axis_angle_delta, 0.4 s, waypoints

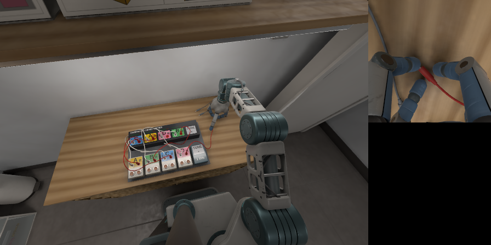R 249 617 20, 0 0 -100, -58 -82 0, 119, tips 0 -32 158, 20 0 157, 0 106 151, -20 0 158. Base. Head 78 60. Camera -46 229 696, 10 49 -87, 98 -21 0

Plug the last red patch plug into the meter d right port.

position: 0.0 0.0 -0.4; gripper: 12.0; thumb: 0.0 -0.1 -0.1; index: 0.0 0.0 0.0; middle: 0.0 0.0 0.0; ring: 0.1 0.0 0.0
base: 0.0 0.0 0.0
